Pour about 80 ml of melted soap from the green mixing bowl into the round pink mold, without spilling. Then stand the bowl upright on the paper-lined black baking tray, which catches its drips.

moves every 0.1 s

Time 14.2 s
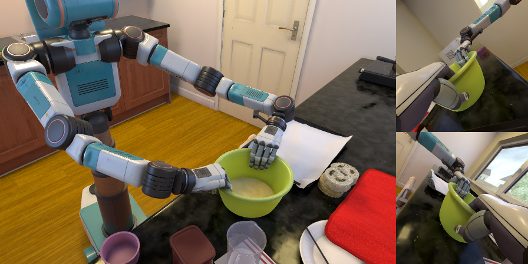C533 R518643397540589522581454536000t515538622i524556622m504549622r488550619l474564608e411609415 L547643423473588462544547577000t516460622i521441621m505449622r488449618l474434607e512609509

R494486498t507540475 L501486504i500512497m500506497l495503500
R491478496506501494500t508540475i496483493 L498479503
R487473494506502494500 L494475501495499506500e503499512
R478471491506503495500 L486472498496500506500i499518494
R469471489507504496500i502488496 L478471494496502506500
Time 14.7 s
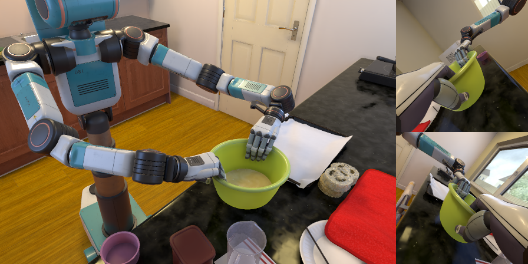C533 R511631396540589522582454535000t515538622i518553620m504549622r488550619l473565608e402609408 L541631422471588463544547577000t516460622i520440622m505449622r488449618l472434607e514608514

R460473487507505496500 L470474491496502507500
R455476486507505497500l496496500 L465478489496502508500i500511497l497504500
R452479486508505498500i499484494l495496500 L463482488497503509500
R451481486508505498500 L462485488498503509500
R450483485508506499500m501495497l496494499e450505487 L461487487498502510500i500514496
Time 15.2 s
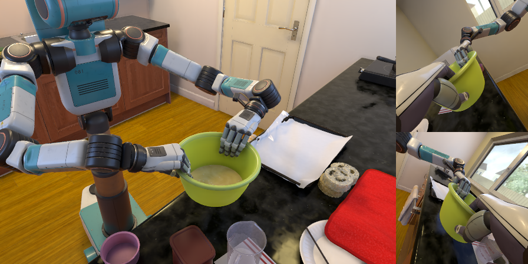C533 R487622391536590523587458527000t515538622i521554621m504549622r488550619l472565608e379611398 L519622415463588469548546575001t516460622i520439622m505449622r488449618l472434608e513610514

R450484485509506499500e450502489 L460488487498502511500
R450485485509506499500i500488496l496495499 L460490487499502511500
R450486485510507500500t509540475l495499500 L460492487500502512500e495509495
R450487485510507501500 L460493487500502513500
R449487485510507501500i498484494 L460493486501501513500
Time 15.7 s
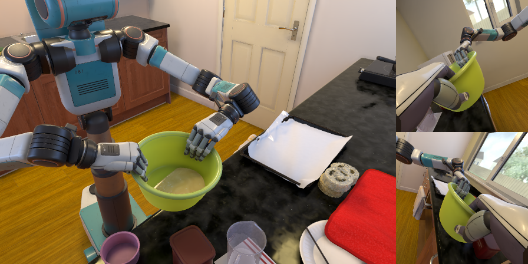C533 R461616386528592528593467516000t515538622i522557622m505549622r488550619l473564608e357608393 L494619407451585480548545575001t516460622i521439622m505449622r488449618l472434608e511612508

R449488485511507501500 L460495486502501513500
R450489485511507502500 L460496486503501514500
R451489484512507503500 L461497486503501515500
R453490485512507503500i500488496 L462498487504500515500
R457493484512508503500e465492505 L466501486505500514500e488511488
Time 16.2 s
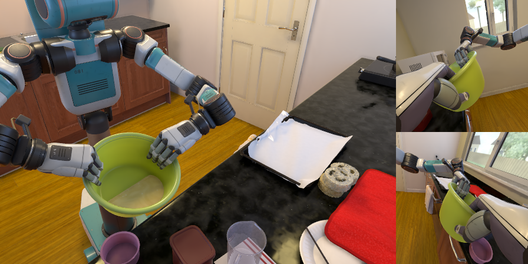C533 R435613381516590540598480505000t515538622i521556621m505549622r488550619l473565608e339603394 L470618400437578497547541578001t516460622i521439622m505449622r488449618l472434608e505614497

R461494484512508503500 L469503486505499514500m500505497r500502499e488510488
R466494485511508503500t509540474i499484494 L474503488505498514500e488512490
R471495486511507502500 L478504490505498514500e487514492
R476497487510507501500 L483505492504497513500e489514495
R480498488509507501500i500488495l494496500 L487506493504496512500e491513499
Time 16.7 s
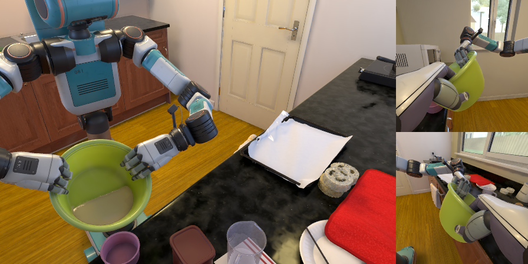C533 R420613376505584553600495498000t515538622i520554621m505549622r488550619l473565608e331599395 L454620395426567511545536582001t516460622i521439622m505449622r488450618l472434608e498615487

R484499490508507501500 L491506495504496511500
R488499491507507500500 L494505497503495510500
R491499491506507499500i499489496l495494499 L497504498501495508500
R493499492505507499500 L499503498500495507500
R494498493504507498500 L501502499500494506500
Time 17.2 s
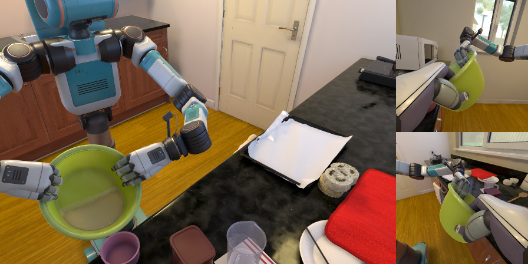C533 R415614374500579561600502498000t515538622i521555621m505549622r488550619l473564608e332598394 L449622393421559517543532584001t516460622i521439622m505449622r488450618l472435608e494617484

R495498494503507497500l494497500 L502502499500494506500m499504498
R496498495502507497500
hold
L505500501
hold
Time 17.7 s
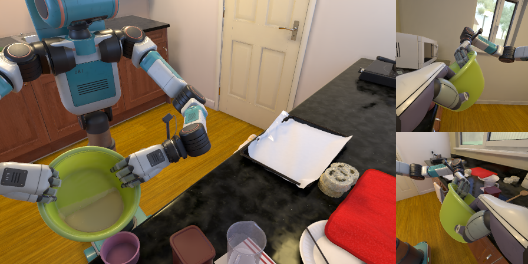C533 R414614374499579562600503498000t515538622i521555621m505549622r488550619l472566608e332598394 L448623393421558518543532585001t516460622i521439622m503449622r488450618l472435608e493617483

R497496496
hold
R499497495 L506500500
Lm501503499l498503500
hold
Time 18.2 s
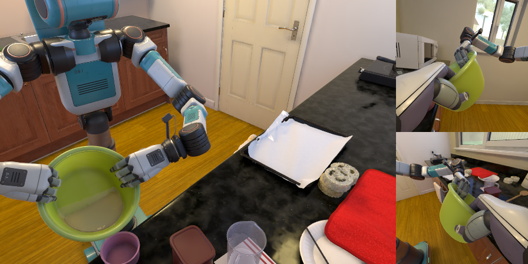C533 R414614374499579562600503498000t515538622i521555621m505549622r488550619l472566608e332598394 L448622393421558518543532585001t516460622i521439622m504449622r488450618l472434608e493617483

R498497496 L505500501
hold
Rt509540474l496495499
R496497496
hold
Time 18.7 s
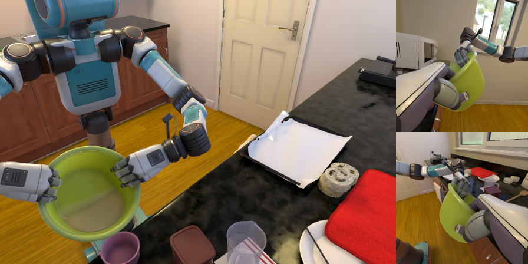C533 R414614374499579562600504498000t515538622i521555621m505549622r488550619l474564607e333598394 L448623393421558518543532585001t516460622i521439622m504449622r488450618l472434608e493618483

Rl494499500
hold
R498497496t510540473r501495498l493499500
hold
hold
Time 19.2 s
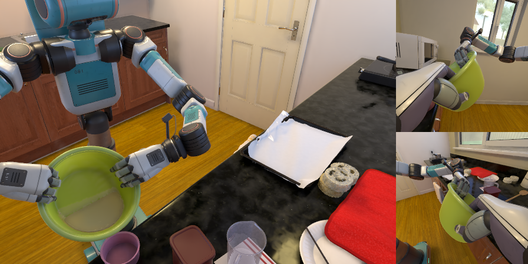C533 R414614373499579562600504497000t515538622i521555621m505549622r488550619l473566608e332598394 L448623393421558518543532585001t516460622i521439622m504449622r488450618l472434608e493618483

hold
hold
hold
R497496497
hold
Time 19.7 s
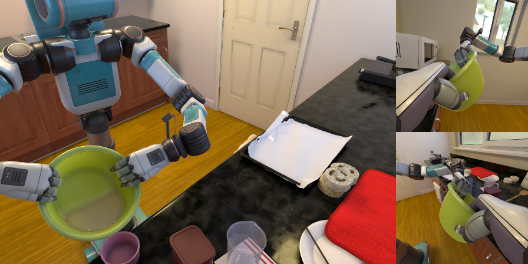C533 R415614374499579562600504497000t515538622i521555621m505549622r488550619l473566608e332598394 L448623393421558518542532585001t516460622i521440622m504449622r488450618l472434608e493618483

hold
hold
R497496496i499489496
hold
Lt504463477i500514496m500502499r500503499
